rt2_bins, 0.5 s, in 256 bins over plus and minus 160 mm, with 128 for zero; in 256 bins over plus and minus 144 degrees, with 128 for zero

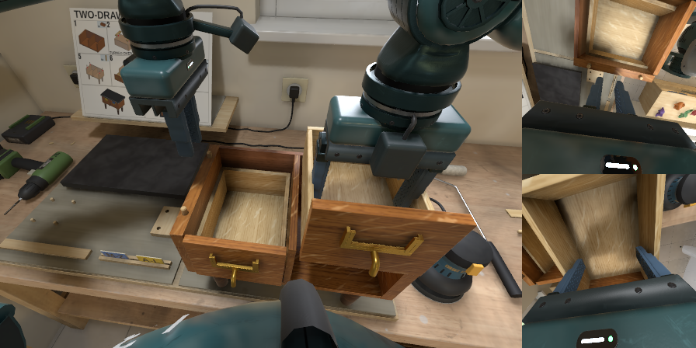R 317 -82 308, -1 0 -100, 1 -100 0, 92. L 369 149 331, 0 0 -100, -100 0 0, 22. Base. Head 8 45. Camera 110 11 541, 70 10 -71, 14 -99 0

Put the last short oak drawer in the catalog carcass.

0 128 129 118 128 128 128 0 128 128 128 128 128 128 203 128 128 128 128 128
